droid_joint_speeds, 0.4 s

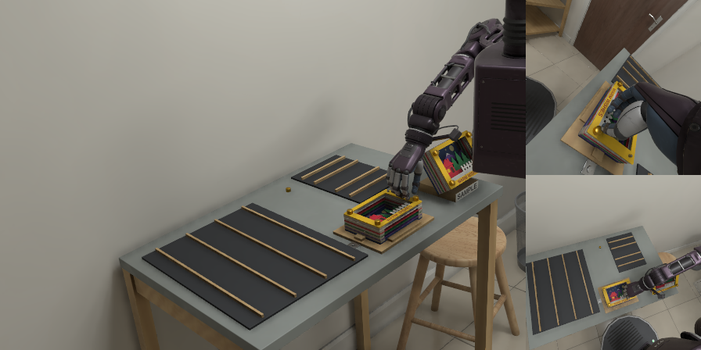R joints 85 67 -120 138 57 -32 7, 309 -114 84, 0 0 -100, 29 96 0, 19, tips 13 24 105, 18 55 105, 3 55 105, -11 56 102, -23 57 92. Torso joints 685. Base. Camera -205 1254 834, 51 -75 -42, -85 -51 -11

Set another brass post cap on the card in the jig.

[-0.10, -0.03, 0.00, -0.06, -0.10, 0.04, 0.03, 0.76, 0.000, 0.000, 0.000, 0.000, 0.000, 0.000, 0.000, 0.000, 0.000, 0.000, 0.000, 0.000, 0.000, 0.000, 0.000, 0.000, 0.000, 0.000, 0.000]
